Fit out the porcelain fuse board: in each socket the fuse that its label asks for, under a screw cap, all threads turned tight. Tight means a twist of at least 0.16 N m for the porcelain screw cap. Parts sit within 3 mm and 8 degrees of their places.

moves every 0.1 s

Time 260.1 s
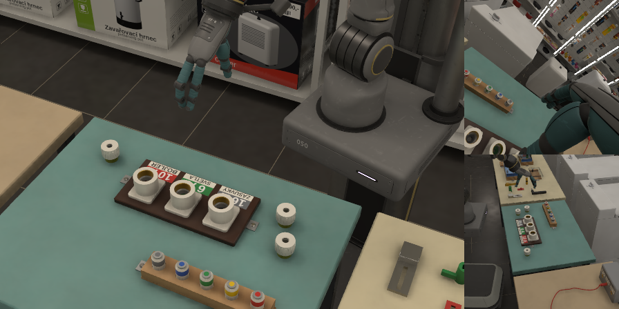C544 R493658454500600500438500421081t513490603i518589604m503590605e567622525

R499500500
B501495504
B502483514
B504468528
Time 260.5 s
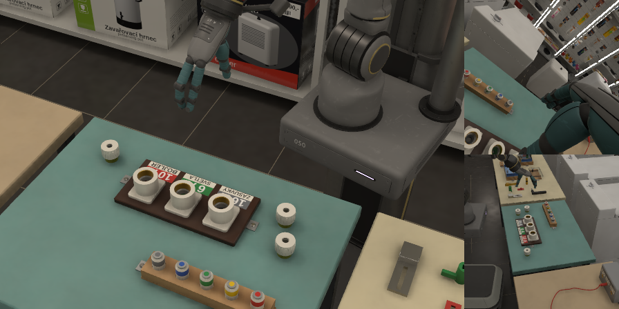C544 R492658454499600500440500420081t513490603i518589604m503590605e565622526

B506455540
B508446547
B509444549
B508449545
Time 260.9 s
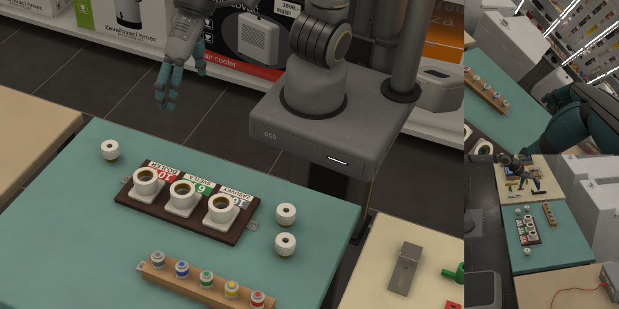C544 R483658455500600500451500413081t513490603i518589604m503590605e548622535

B506459536
B504473524
hold
hold
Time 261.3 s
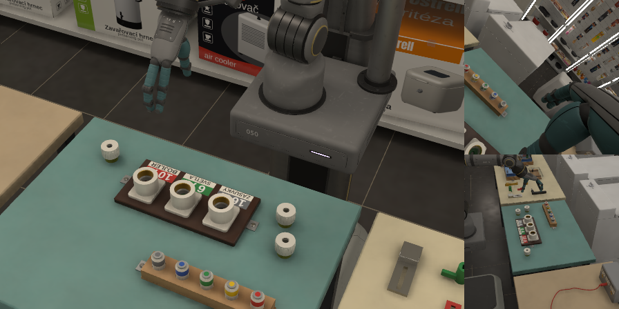C544 R479658454500600500457500410081t513490603i518589604m503590605e537622539

hold
hold
hold
hold
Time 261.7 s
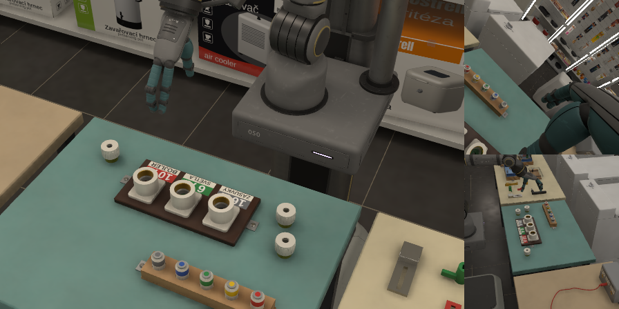C544 R480658454500600500457500410081t513490603i518589604m503590605e538622539

hold
R501505494t500503501i500497501m500497500
R502511487t500509501i500491501m500491500
R505520476t500512501i500489501m500488500
R507527467t500512500i500488500m500488500
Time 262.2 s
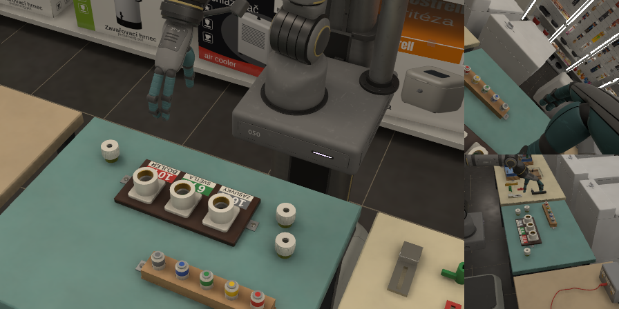C544 R481661451500600500457500410075t513495605i518582606m503584605e536622537

R509533460t500511500i500490500m500488500
R510537456t500511500i500489500m500488500
R510539454t500503500i500497500m500495500
R510540453t500511499i500495499m500498499
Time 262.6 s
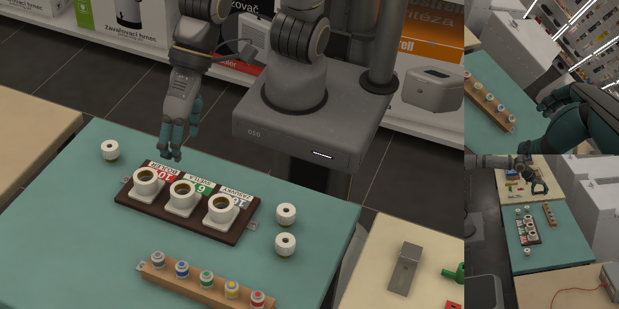C544 R484674435500600500456500410047t513509605i518569606m503568605e532623528

R511540452t500501500i500498500m500498500
R511541453t500504500i500495500m500495500
R511542455t500502500
R509544460t501513498i500492499m500497499
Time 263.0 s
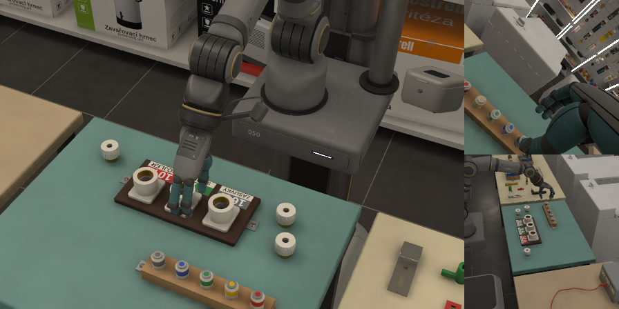C544 R488688419500600500456500410039t513514605i518565605m504565605e527627515

R507546469t500501500i500499500m500499500
R504546479
R502538489
R501528496t500498500
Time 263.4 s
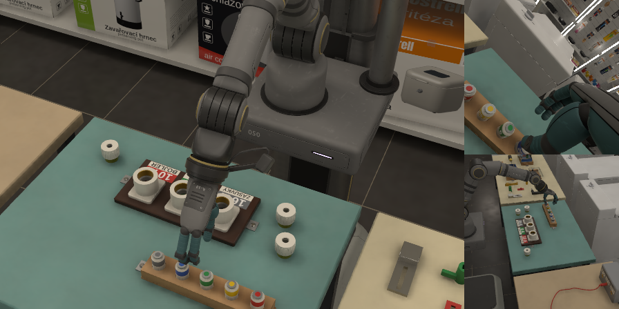C544 R490704410500600500457500410035t513516604i518563605m504564605e524633505

R500515499
hold
hold
hold
hold
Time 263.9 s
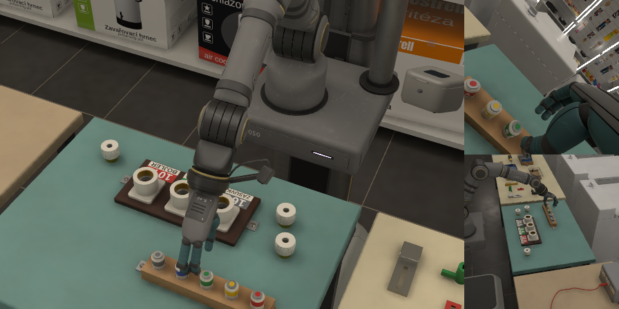C544 R490707410500600500457500410036t513515604i518564605m504564605e524633504

hold
hold
R499499500
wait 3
R502506499
R505513497
R506521496
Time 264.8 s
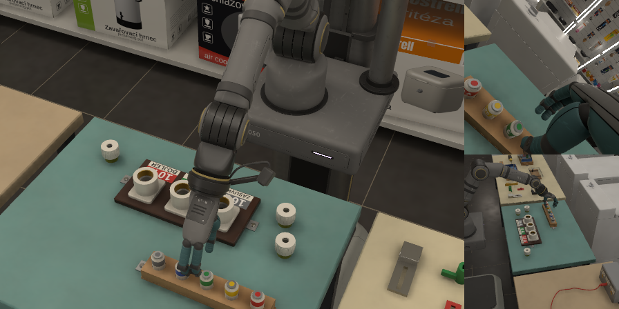C544 R491709409500600500457500410036t513515604i518564605m504564605e524634503

R505525496
R503523498
R501519500
R500511500
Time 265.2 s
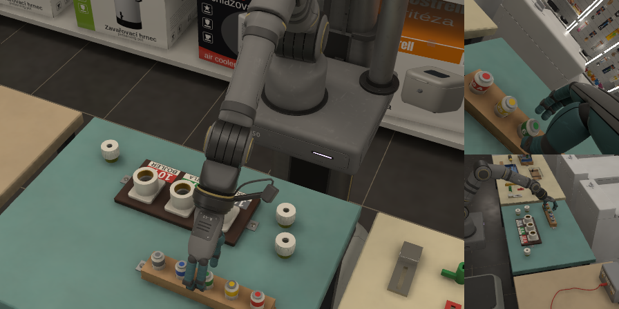C544 R492717408500600500456500410036t513515604i518564605m504564605e524636500

hold
hold
hold
Rt500502500i500497500m500497500
Rt500505500i500495500m500495500
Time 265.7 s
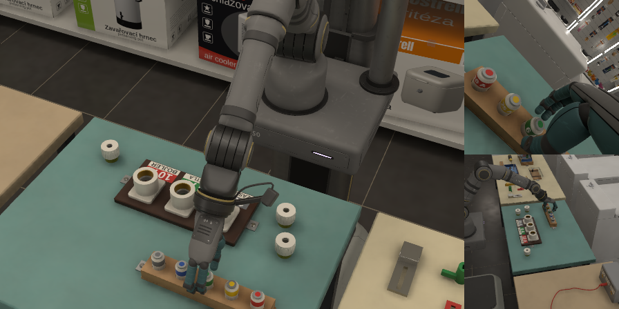C544 R492718408500600500456500410034t513516604i518562605m504562605e524636499

Ri500495500
Rt500504500i500495500m500495500
Rt500503500i500495500m500495500
Rt500503500i500495500m500495500
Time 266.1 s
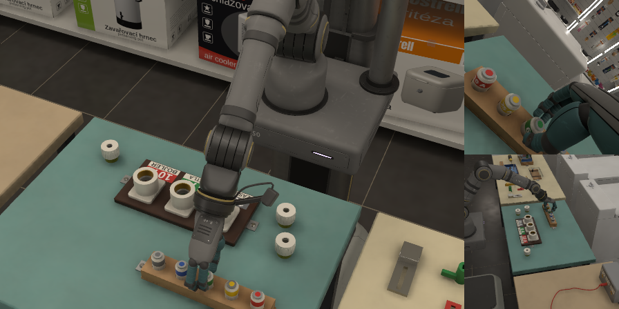C544 R492718408500600500456500410023t513521604i518556605m504556605e524636499

Rt500504500i500494500m500495500
Rt500504500i500494500m500495500
Rt500501500i500498500m500495500
Ri500498499m500499500
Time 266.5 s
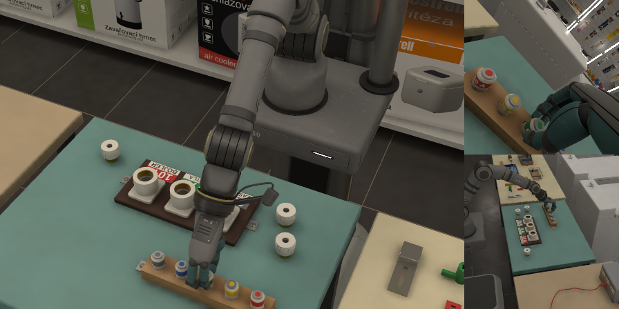C544 R492718408500600500456500410018t513522605i518552606m504552606e524636499

Rt500507498i500494498m500499499
Rt501514496i499491497m500498498
R500498501t501512497
R499492501t501512497m500496499
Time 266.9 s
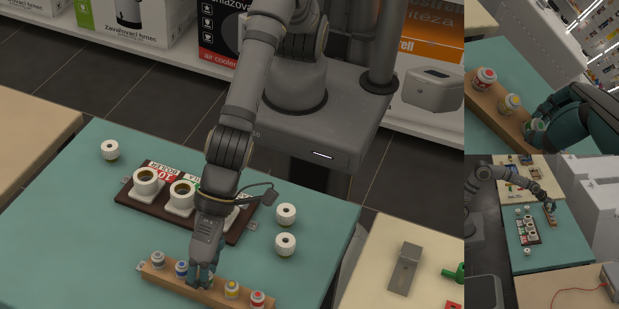C544 R492718408500600500456500410015t513524604i517551605m503552605e524636499

R499484501i500491497m500496499
R499474501t501512497
R499465504
R496459515
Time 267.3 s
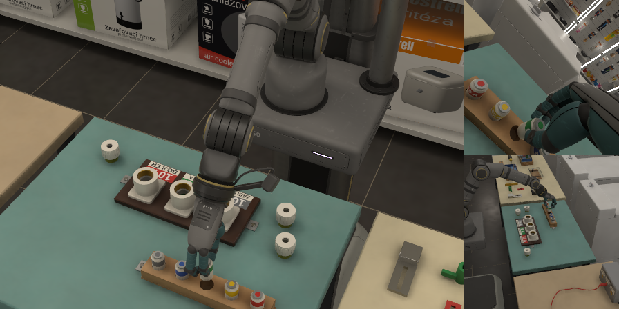C544 R492709409500600500457500410015t513524604i518551605m503552605e525634502

R492459528t501513496i499491497
R488470543m501496498
R486482553t502514496i499490497m501495498
R484493559t502516495i499489496
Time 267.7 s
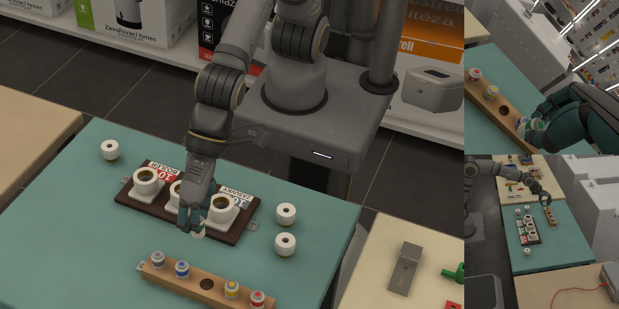C544 R489700421500600500456499410015t513524604i518551605m504552605e527627515

R484498561
R484500561
R484501560
R485504555
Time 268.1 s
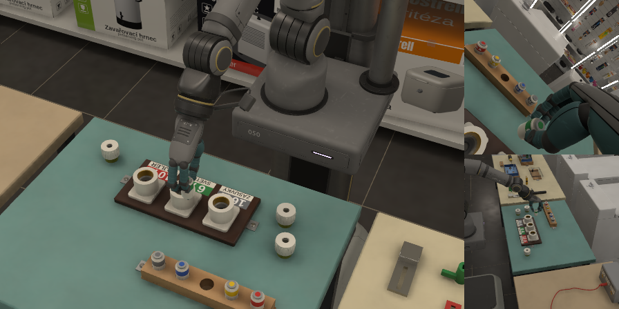C544 R483699445500600499457499410015t513524604i518551605m504552605e532623529

R487508548
R491512532
R495515517
R497512506
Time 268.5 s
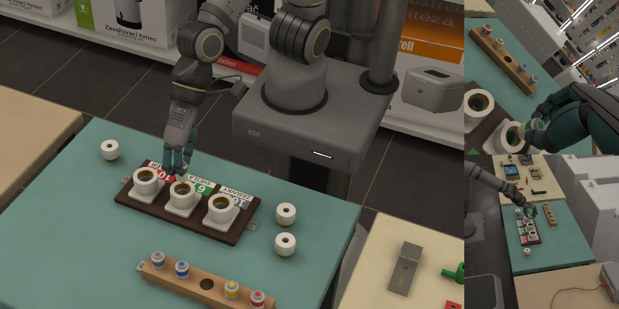C544 R480703456500600500457499410015t513524604i518551605m504552605e535623535

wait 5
R500500499
hold
hold
hold
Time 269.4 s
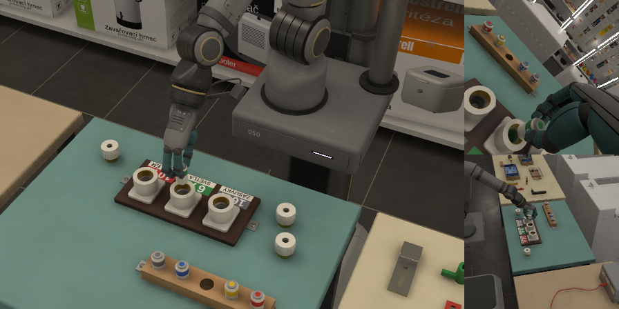C544 R480704456500600500457500410015t513524604i518551605m504552605e534623534

R499506499
R499512499
R499517499
R499519499
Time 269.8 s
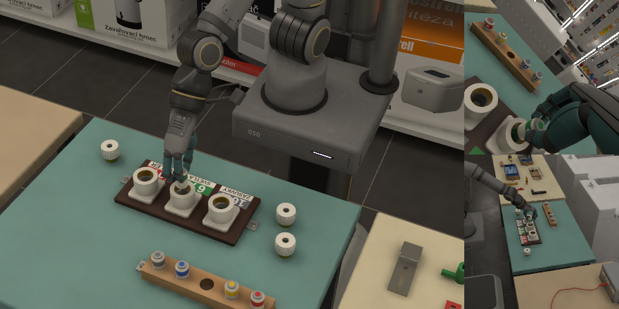C544 R480708456500600500457500410015t513524604i518551605m504552605e533623533

R499518499
R500516500
R500513500
R500510500
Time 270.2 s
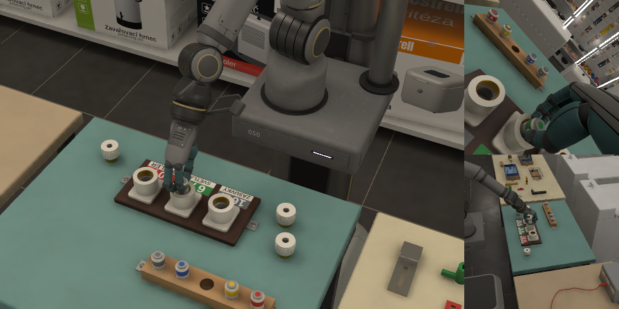C544 R480713455500600500457500410015t513524604i518551605m504552605e531623530

hold
R499503500
hold
hold
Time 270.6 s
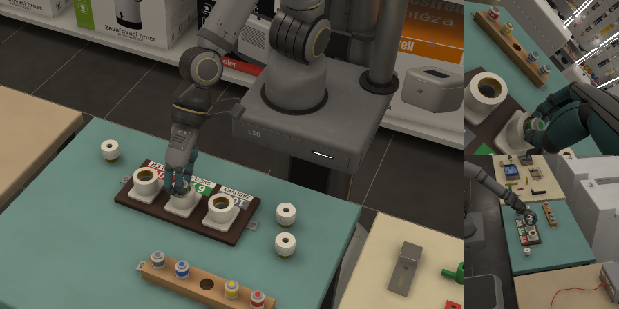C544 R480715455500600500456500410014t513524604i518550605m504552605e530623529

Rt503516495m500494497
Rt502512497i499492498m500496498
Rt501504499i500497499m500499499
Rt499500500i500501500m500501500
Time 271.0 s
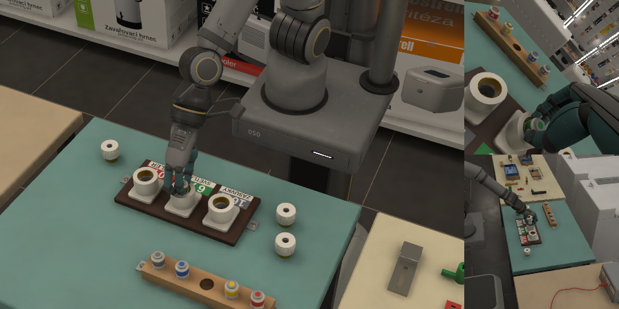C544 R480715455500600500457500410015t513523604i518551605m504552605e530623529

Rt500499500m500502501
Rt500499500i500502500m500502501
Rt500498500i500503500m500503500
Rt500494500i500508500m500507500
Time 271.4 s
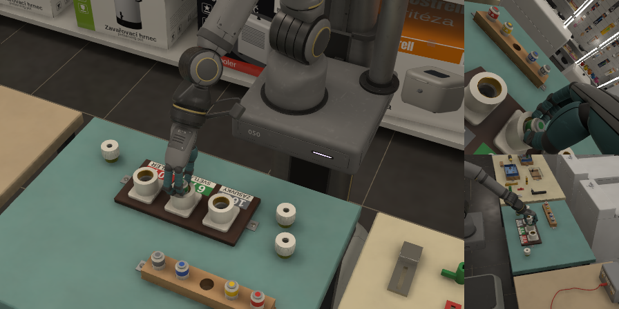C544 R480715455500600500456500410019t513522604i518553605m504554605e530623529

Rt500489500i500514500m500512500
Rt500488500i499514500m500508500
Rt500492500i499512499m500506500
Rt500501500i499502500m500504500
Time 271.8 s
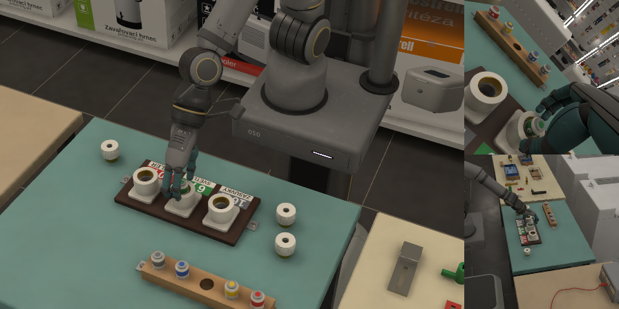C544 R480715455500600500457500410040t513512604i518566605m504563605e530623529

Ri500497500m500501500
R500499500m500499500
R500496500t500502500
R500492499
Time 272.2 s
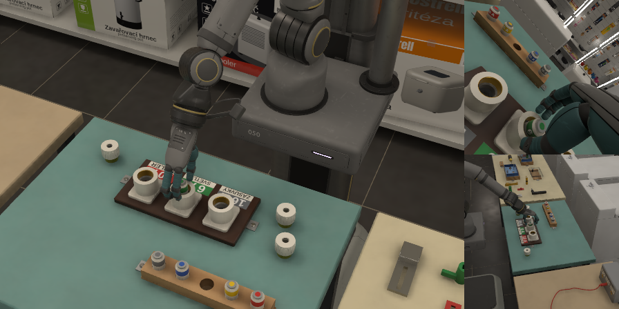C544 R480715455500600500456500410037t513514604i518564605m504564605e531623529

R499482499
R498473495
R495468482
R492470466
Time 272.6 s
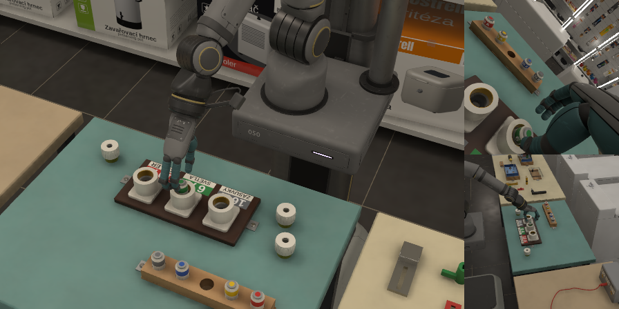C544 R480707454500600500457500410037t513515604i518564605m504564605e532623531

R489480451
R487490442
R487498438
R487504438
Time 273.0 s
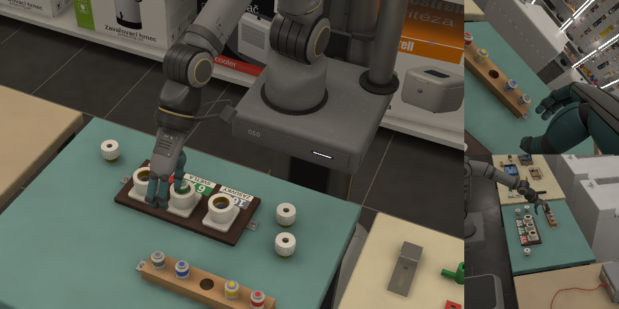C544 R476702435500600501457501410037t513515604i518564605m504564605e525626520

R488516445
R490528455
R493536472
R497536486
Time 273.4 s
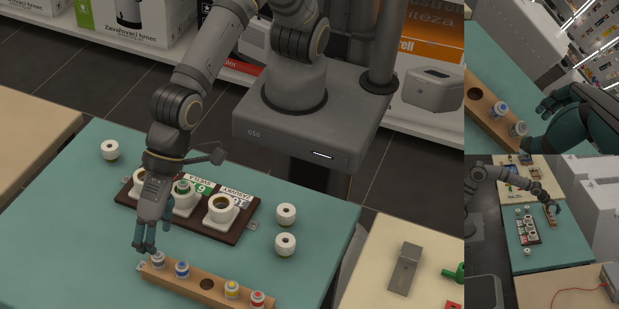C544 R472709419500600501456501410037t513515604i518564605m504564605e519634506

R499529496
R500522500
R499513501
hold
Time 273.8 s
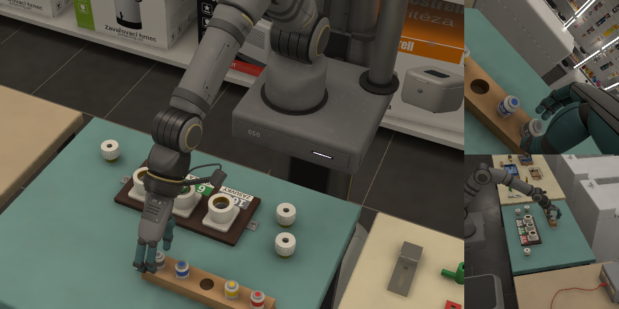C544 R472718418500600500457500410037t513515604i518564605m504564605e517636503

hold
hold
R500499500
hold
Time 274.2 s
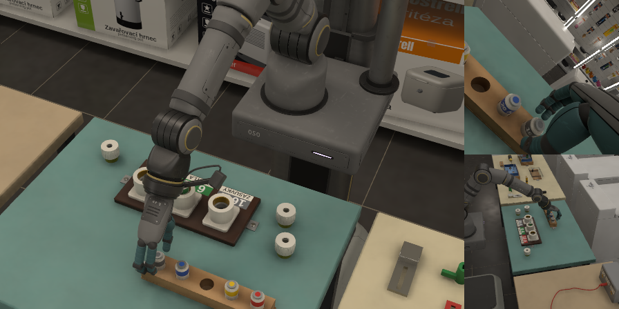C544 R472718418500600500456500410037t513515604i518564605m504564605e516636503

Rt500503500i500497500m500497500
Rt500504500i500496500m500495500
Rt500504500i500496500
Rt500504500i500496500m500495500
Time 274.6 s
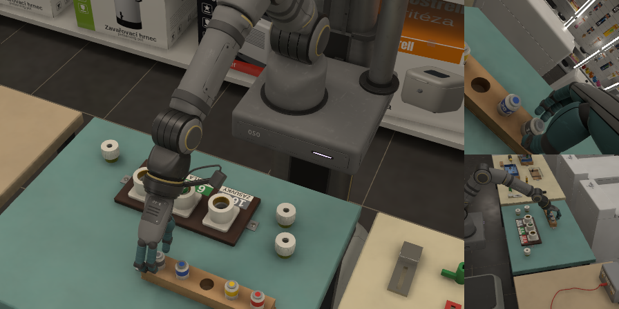C544 R472718418500600500457500410030t513518604i518561605m504560605e517636503

Rt500504500i500496500m500495500
Rt500504500i500496500
Rt499504500i500496500m500495500
Rt499504500i500496500m500495500
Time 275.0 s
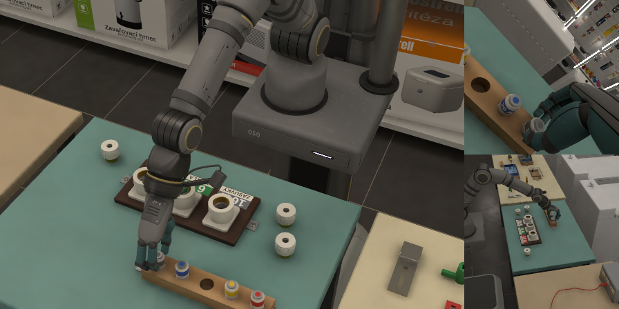C544 R472718418500600500457500410021t513522604i517556605m504555605e517636503

Rt500504500i500496500m500495500
Rt500499500i500496500m500501500
Ri500496500
Rt500505499i500499500m500498499
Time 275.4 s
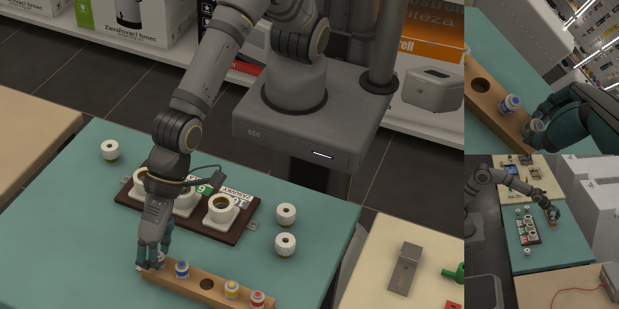C544 R472718418500600500457500410019t513522605i518552605m504554605e517636503

Rt501512497i500497499m500495499
Rt501512497i500497498
R500498500t501509498
R500492500t500510498i500495498m500495498
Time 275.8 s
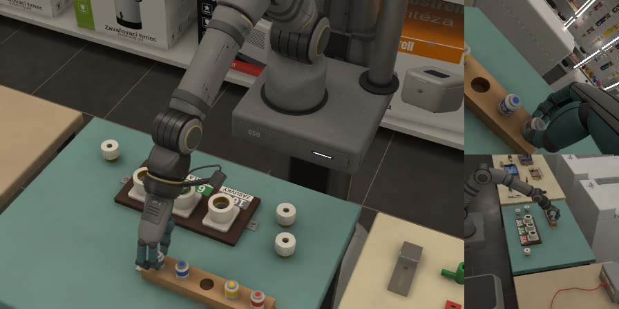C544 R472718418500600500456500410016t513525604i518553605m503553606e517636503

R500483500t500511497i500494498m500494497
R500472501m500494498
R503464504
R511458513
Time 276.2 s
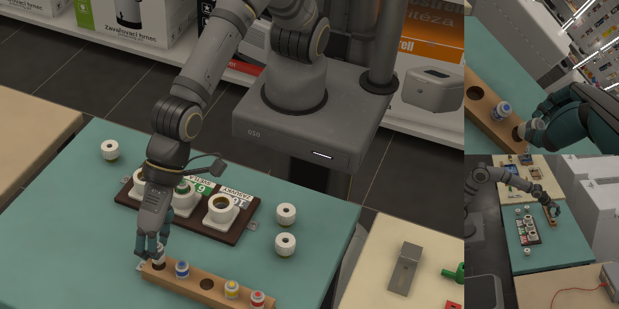C544 R472710418500600500456500410015t513525604i518552605m503553606e518634505

R520460524
R531471536
R537485543t501512496i499493498m501493497
R540495547t501514496i499492498
